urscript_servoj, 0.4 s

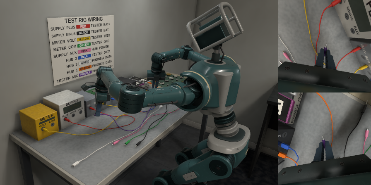R joints 98 24 -90 110 -89 98 -43, 401 -68 79, 11 -14 -98, -78 -63 0, 7. L joints 120 76 -116 109 -92 88 -100, 426 409 79, 12 12 -98, 74 -67 1, 7. Torso joints 267. Base. Camera -314 1110 611, 54 -75 -38, -80 -59 4
servoj([1.7089, 0.4186, -1.5760, 1.9227, -1.5564, 1.7063, -0.7538]) # right
rq_move(238) # right
servoj([2.0914, 1.3226, -2.0245, 1.9076, -1.6090, 1.5428, -1.7504]) # left
rq_move(238) # left
set_torso([0.267])
set_base([0.000, 0.000, 0.0000])

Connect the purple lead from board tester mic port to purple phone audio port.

servoj([1.7220, 0.4717, -1.5856, 1.8827, -1.5949, 1.6364, -1.2606]) # right
rq_move(254) # right
servoj([2.0301, 1.0687, -1.9655, 1.9712, -1.5344, 1.4481, -1.8097]) # left
rq_move(255) # left
